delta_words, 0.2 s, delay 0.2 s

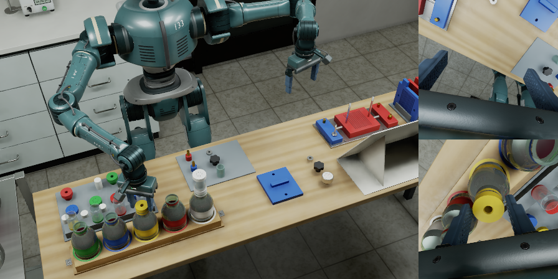R -253 1196 964, 0 100 -1, -97 1 25, 49. L 286 1050 1375, 0 100 -1, -81 -1 -59, 110. Base. Camera 2169, -2 69 72, 100 3 0

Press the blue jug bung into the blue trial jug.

R up 7 away 1 tipaway 0 open 6 L right 0 B500500500
